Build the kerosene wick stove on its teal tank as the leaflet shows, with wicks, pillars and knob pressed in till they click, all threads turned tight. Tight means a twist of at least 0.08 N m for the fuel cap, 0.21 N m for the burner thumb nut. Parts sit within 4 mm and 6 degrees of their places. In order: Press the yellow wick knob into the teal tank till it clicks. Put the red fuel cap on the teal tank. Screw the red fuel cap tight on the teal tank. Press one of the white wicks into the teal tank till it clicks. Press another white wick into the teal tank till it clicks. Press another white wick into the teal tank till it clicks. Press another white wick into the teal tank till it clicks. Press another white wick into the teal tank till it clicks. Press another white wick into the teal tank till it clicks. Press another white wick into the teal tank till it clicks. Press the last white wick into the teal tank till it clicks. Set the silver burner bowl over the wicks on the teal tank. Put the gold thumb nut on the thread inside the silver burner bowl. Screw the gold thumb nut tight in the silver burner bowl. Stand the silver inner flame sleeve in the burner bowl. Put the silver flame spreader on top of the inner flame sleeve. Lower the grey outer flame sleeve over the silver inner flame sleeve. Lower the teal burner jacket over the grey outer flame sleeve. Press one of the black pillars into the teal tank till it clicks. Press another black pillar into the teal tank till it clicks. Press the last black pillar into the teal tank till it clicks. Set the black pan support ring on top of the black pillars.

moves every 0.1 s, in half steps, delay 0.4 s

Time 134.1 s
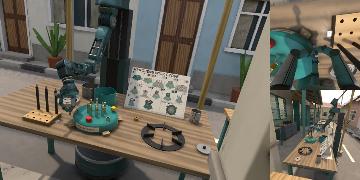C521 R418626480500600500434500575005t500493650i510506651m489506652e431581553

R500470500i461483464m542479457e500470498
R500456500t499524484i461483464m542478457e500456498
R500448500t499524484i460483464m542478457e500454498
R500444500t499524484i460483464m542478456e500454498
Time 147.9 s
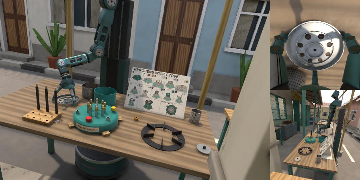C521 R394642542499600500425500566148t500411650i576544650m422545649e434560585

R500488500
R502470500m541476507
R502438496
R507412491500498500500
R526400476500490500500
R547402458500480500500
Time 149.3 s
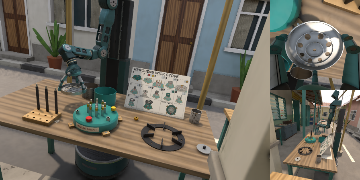C521 R411612526499600500410499544148t500412650i574543651m424544650e439561583

R587458416498472498500
R588460418498476498500
R584470425498480498500
R575486432500482498500
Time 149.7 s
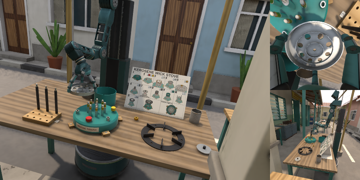C521 R429604510499600500402499521148t500412650i574543651m424544650e439559573

R550520452500488498500
R528550472498494500500
R509556491
R502542500
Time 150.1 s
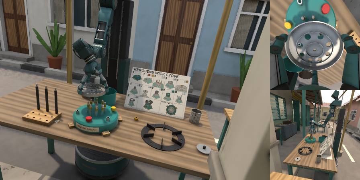C521 R447597494499600500400499504148t500412650i574543651m424544650e441554558

R498520502m541475507
hold
hold
Ri456474506m541475507
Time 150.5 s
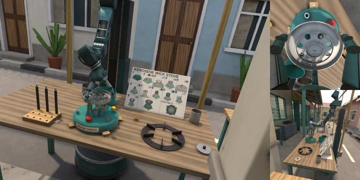C521 R455604486499600500400499498148t500412650i574543651m424544650e444551552

Rm541475507
Rm541475507
Rm541475507
Rm541475507
Rm541475507
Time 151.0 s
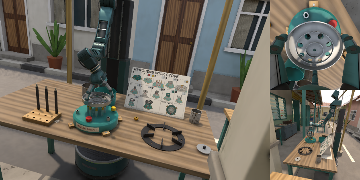C521 R455607486499600499400499498148t500412650i575543651m424544650e444551552

R500500500m541474507
Rm541474507
R500502500m541474507
R500504500m541474507
R500506502500502500500m541474507
R500508500m541474507
R500508500m541474507
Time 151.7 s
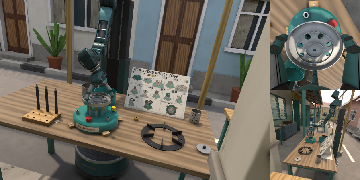C521 R455607487499600499400499498148t500412650i575543651m424544650e444551552

R500508500m541474507
R500508502i456474506m541474507
R500510502i456474506m541474507
R500510500i456474506m541474507
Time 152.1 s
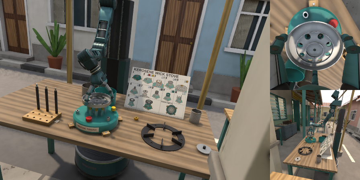C521 R455609487499600500400499499148t500412650i575543651m424544650e444551553

R500508500i456474506m541474507
R500508500i456474506m541474507
R500508500i456474506m541474507
R500510500i456474506m541474507
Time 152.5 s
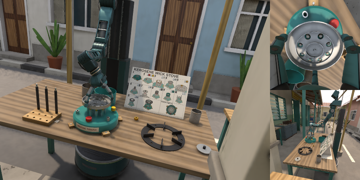C521 R455611487499600500400499499148t500412650i575543651m424544650e444551553

R500508500i456474506m541474507
Ri456474506m541474507
Ri456474506m541474507
Ri456474506m541474507
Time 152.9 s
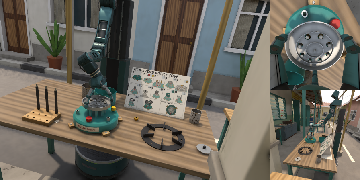C521 R455613487499600500400499499148t500412650i575543651m424544650e444551552

Ri456474506m541473507
R500504500t500521506i467480507m530480508
R500502500t500507502i489494504m510493504
R500500500t500499500i501500500m499500500
Rt500499500i501500499m499501499
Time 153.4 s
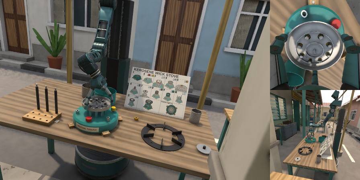C521 R455614487499600499400499499148t500412650i575543651m424544650e444551552

Rt500499500i501500499m499501499
Rt500499500i501501499m499501499
Rt500495496i504502497m496503496
Rt500493495i507504495m492504494
Rt500495497i505503497m494504496
Rt500499499i502501498m497501498
Rt500501501m501499501
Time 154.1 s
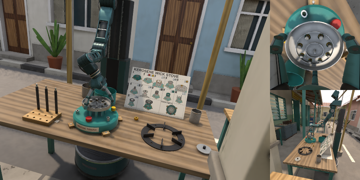C521 R455614487499600499400499499148t500409649i577545650m421546648e444551552

Rm503498502
Rm503498502
hold
R500498500
R500494500m500500501
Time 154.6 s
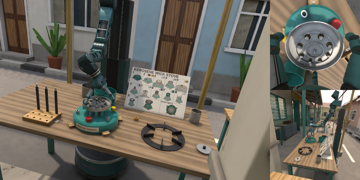C521 R455614487499600499400499499148t500404645i582548646m415549643e444551552

R500488500
R500484502t500503502i499500501m501500501
R500478502t500509505i495497504m506497504
R500472500t500513506i491495506m510494506
R500464500500502500500t500511505i491495506m511494506
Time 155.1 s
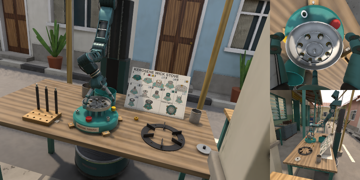C521 R455613486499600499400499499148t500404646i582547646m417548646e444551552

R502462500500504500500t500507502i491495504m510494504
R506460501502506500500t500504501i491495502m508495502
R512464503t500503500i490494501m510494501
R518470504500502500500t500504500i490494500m510494500
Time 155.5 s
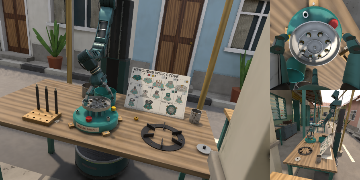C521 R455608487499600499400499499148t500415651i576544650m424544650e444551553

R527480508t500507500i491495500m509495500
R535490509t500509499i491495499m509495499
R539498511t500509500i491495500m509495500
R545506512t500508500i490494500m510494500
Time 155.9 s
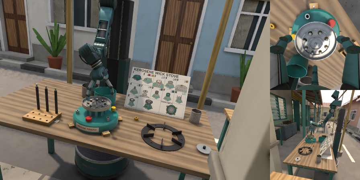C521 R456600487500600500400500502135t500421653i564537653m436537653e444551553

R549510512t500508500i489494500m510494500
R551512512t500508500i490494500m510494500
R549512514500502500500t500509500i490494500m510494500
R549512514t500509500i490494500m510494500
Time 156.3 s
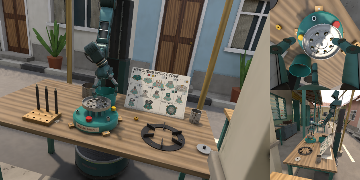C521 R463599489499600500400499502110t500432653i553531653m447530653e447552554

R551512514500504498500t500509500i490494500m510494500
R551512514t500509500i489494500m511494500
R551514514500504500500t500511500i489494500m511494500
R551514512500504500500t500512500i495497500m505497500
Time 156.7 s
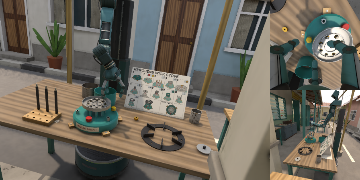C521 R474601492499600500400499503084t500443653i541523653m460523653e450554557

R549512512t500512500i495497500m504497500
R549512514500504498500t500513500
R551512514500504498500t500503499i495497498m505497498
R551512514500504500500t500510497i485491494m515491494
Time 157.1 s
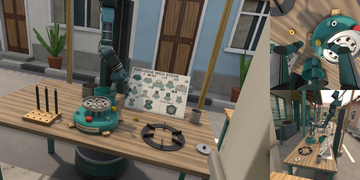C521 R484604494499600500400499506056t500456653i528516653m472516653e454555559

R549512512500504500500t500502500i499500500m501499500
R549514512500504500500t500511497i491495496m509495496
R549516512500504498500t500500501i508505503m492504503
R547520512500504498500
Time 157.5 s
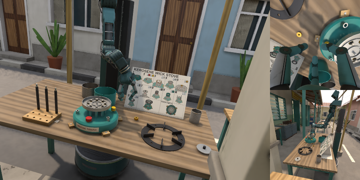C521 R495606497500600500400500508041t500467652i523513652m477513652e457555561

R545526512500504498500t500496502
R541532511500506500500i503502501
R535538509500506500500
R527544508500506500500
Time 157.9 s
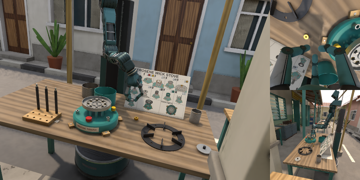C521 R505609500500600500401500511031t500474651i520511651m481511651e461555562

R521548506500508498500
R512546503500508498500
R508542501498508500500
R504536500498506500500
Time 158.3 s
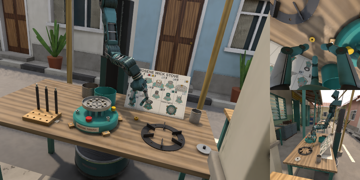C521 R513616502500600501401500515040t500471652i525514652m475514653e464554562

R502532502500506500500
R500526500
R500520500500502500500
R498514500
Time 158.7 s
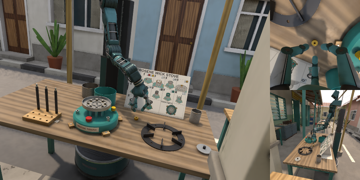C521 R515626502500600500402500520040t500471652i525514652m475514653e466554562

R500508500500502498500
R500504500
hold
hold
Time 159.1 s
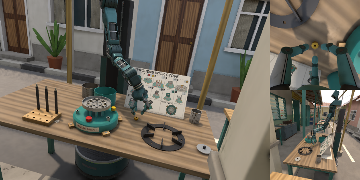C521 R515631502500600501403500523040t500471652i525514652m475514653e467553560

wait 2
R498508502
R498520502498500502500
R498534504
R500542504t500503500i498499500m503498500
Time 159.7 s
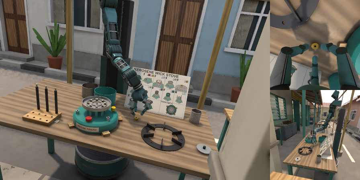C521 R515632502501600501403500523040t500471652i525514652m475514653e467553560

R500538502t500505500i496498500m505497500
R500528500t500505500i496498500
R500514500t500505500i496498500m505497500
Rt500505500i496498500m505497500
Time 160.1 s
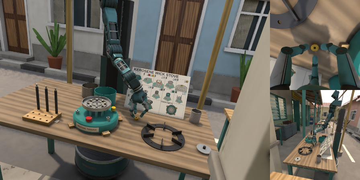C521 R515637503500600500403500523040t500471652i525514652m475514653e467553560

Rt500505500i496498500m505497500
Rt500505500i496497500m505497500
Rt500501499i499499499m502499499
Rt500508496i489494495m512493494
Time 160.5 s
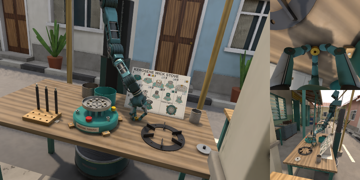C521 R515642503500600500403500523028t500478652i520512652m481511653e469551557

Rt500516492i480488488m521488487
Rt500522489i474485483m527485482
hold
hold
